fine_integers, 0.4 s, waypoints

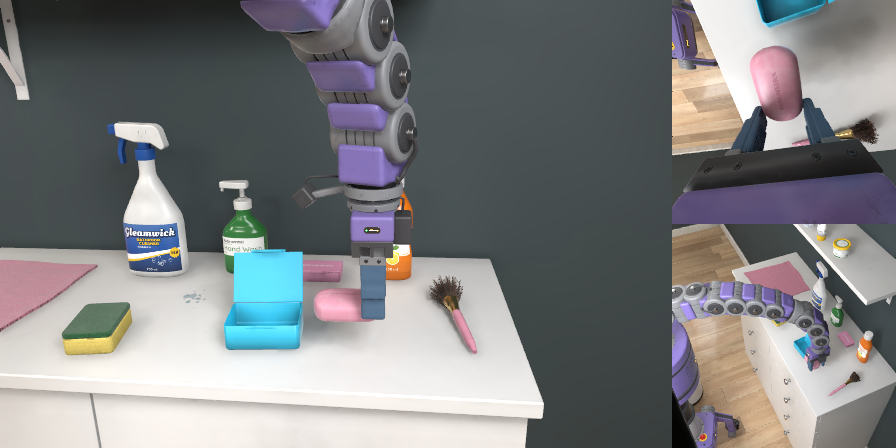R 708 -2 75, 0 0 -100, 93 38 0, 52. Camera 105 -275 383, 84 45 -30, 47 -88 -2
70751,-203,7491,17486,26076,-21,5205

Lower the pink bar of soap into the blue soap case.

69146,9695,9862,16887,26491,-110,4218
